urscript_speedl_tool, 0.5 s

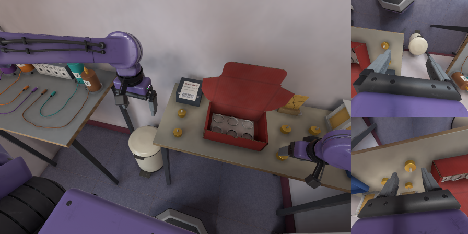R 416 549 236, 9 93 34, -97 0 26, 61. L -121 427 353, 0 100 0, -95 0 30, 94. Base. Camera 621, 0 81 59, 100 0 0

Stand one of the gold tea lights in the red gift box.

speedl(in_tool([-0.001, 0.003, 0.081, 0.00, -0.01, 0.00]), a=5) # right
rq_move(103) # right
speedl(in_tool([0.000, 0.000, 0.000, 0.00, 0.00, 0.00]), a=5) # left
rq_move(0) # left
set_base([0.000, 0.000, 0.000])
